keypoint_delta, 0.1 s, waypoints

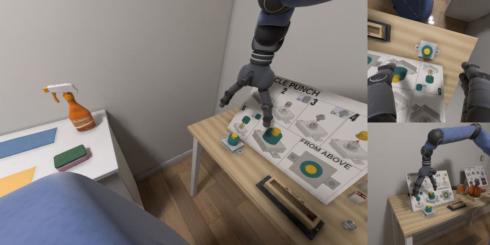R 232 297 435, 0 100 0, -64 0 77, 152, tips 0 -91 177, 15 89 178, -15 89 178. Base. Camera 1286, 0 63 78, 100 0 0

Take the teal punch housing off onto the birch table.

R496507494491500513511500487t500511500i500488500m500488500 B500500501
